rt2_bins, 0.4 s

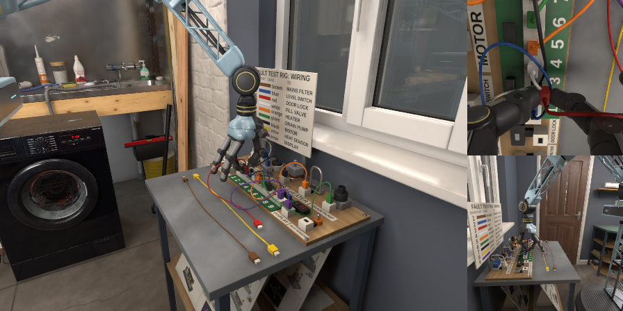R 757 50 74, -2 1 -100, -100 -3 2, 5, tips 0 -16 175, 30 94 176, 0 13 178, -30 100 174. Base. Camera 354 -707 447, 40 84 -36, 90 -44 -2

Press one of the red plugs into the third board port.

0 132 125 125 128 128 128 255 128 128 128 128 128 128 128 128 128 128 128 128 128 128 128
